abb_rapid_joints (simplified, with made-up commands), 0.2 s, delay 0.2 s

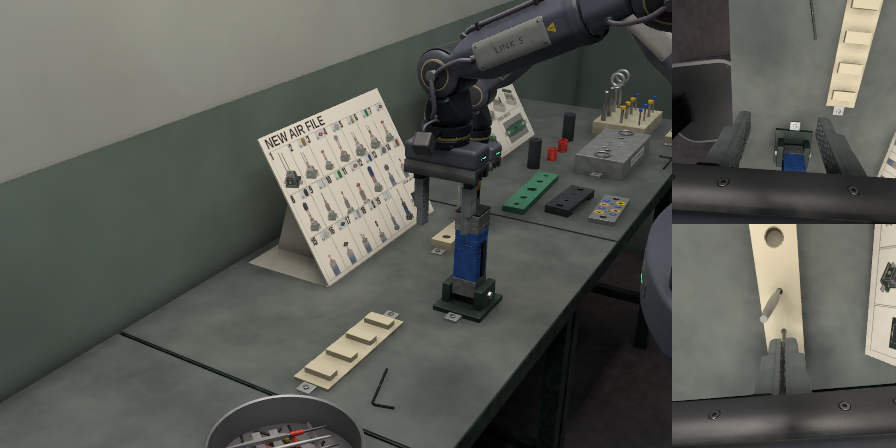R joints -2 49 -15 85 -8 43 -81, 540 -253 75, 2 5 -100, 98 -20 1, 2. L joints 6 22 10 98 -27 64 -86, 458 248 241, -1 0 -100, 98 -19 -1, 60. Torso joints 542. Base. Camera 179 1306 721, 36 -84 -41, -92 -39 -2
T_ROB_R: MoveAbsJ [-2.1,49.4,-15.1,85.3,-8.0,43.2,-80.5], v10, fine, tool0;
T_ROB_R: g_MoveTo 2.0;
T_ROB_L: MoveAbsJ [6.5,22.1,9.9,98.0,-26.6,64.1,-85.5], v10, fine, tool0;
T_ROB_L: g_MoveTo 59.8;
Set_torso [542.1];
Set_base [0.0,0.0,0.0];

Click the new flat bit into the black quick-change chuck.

T_ROB_R: MoveAbsJ [-3.0,46.0,-15.2,85.5,-8.3,46.6,-80.4], v80, fine, tool0;
T_ROB_R: g_MoveTo 0.0;
Set_base [-0.1,-0.2,0.0];
